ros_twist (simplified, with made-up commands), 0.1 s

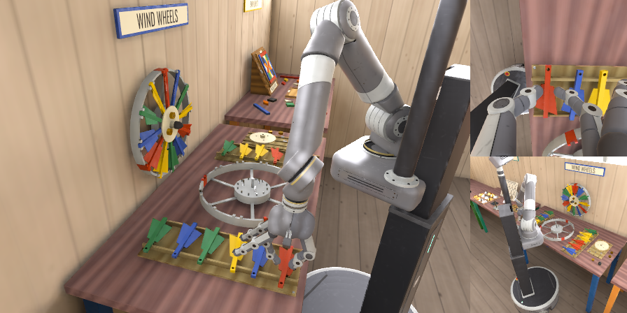R 68 498 884, 3 1 -100, 89 45 3, 20, tips 0 -23 176, 30 124 158, 0 20 178, -30 124 158. Base. Camera -291 1059 1520, 63 -63 -46, -70 -71 2

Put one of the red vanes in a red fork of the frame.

twist: {linear: {x: -0.003, y: -0.003, z: -0.047}, angular: {x: 0.00, y: 0.00, z: 0.00}}
gripper: {position: 0.021}
thumb: {thumb_x: 0.000, thumb_y: 0.000, thumb_z: 0.000}
index: {index_x: 0.000, index_y: 0.000, index_z: 0.000}
middle: {middle_x: 0.000, middle_y: 0.000, middle_z: 0.000}
ring: {ring_x: 0.000, ring_y: 0.000, ring_z: 0.000}
cmd_vel: {linear: {x: 0.000, y: 0.000}, angular: {z: 0.00}}
